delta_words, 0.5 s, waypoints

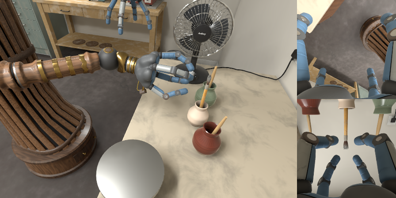R 143 320 469, 97 10 -24, 24 -71 66, 60, tips 0 -41 179, 39 0 179, 0 39 179, -39 -1 178. L -89 269 868, 0 100 0, -24 0 -97, 195, tips 0 110 179, 110 0 179, 0 -110 179, -110 0 179. Camera 526, 3 66 75, 100 -4 0

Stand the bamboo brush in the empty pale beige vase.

R left 47 up 12 away 12 tipaway 0 open 50t500476500i526500500m500526500r474500500 L right 0 tipaway 0
